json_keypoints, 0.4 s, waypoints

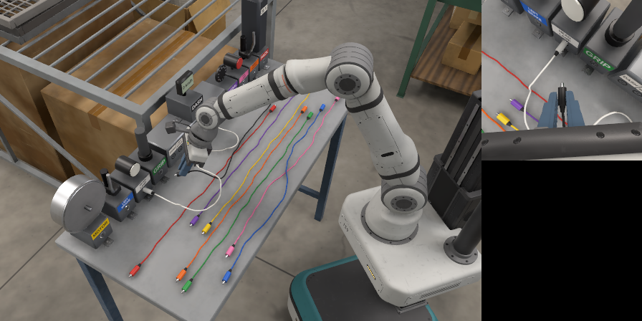R 603 -284 953, 42 -5 -91, -11 -99 1, 12. Base. Camera 711 588 1956, -21 -63 -75, -95 31 0
{"arm": {"points": [552.1, -277.6, 1061.7, 604.3, -268.1, 952.9, 600.8, -299.6, 953.1]}, "base": [0.0, 0.0, 0.000]}

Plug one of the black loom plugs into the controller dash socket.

{"arm": {"points": [529.5, -310.1, 1034.4, 578.8, -328.3, 925.7, 563.3, -350.4, 925.7]}, "base": [0.1, 0.0, 0.001]}
